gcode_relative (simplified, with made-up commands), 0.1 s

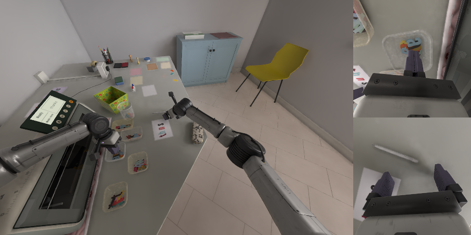R 768 -96 23, 58 29 -76, 47 -88 3, 94. L 566 219 39, -17 -7 -98, 31 94 -12, 0. Base. Camera 238 -17 564, 66 -14 -74, -21 -98 0

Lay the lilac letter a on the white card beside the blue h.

T2 G91 G1 X0.1 Y-0.4 Z0.6 A0.3 B0.4 C0.3 S0.6
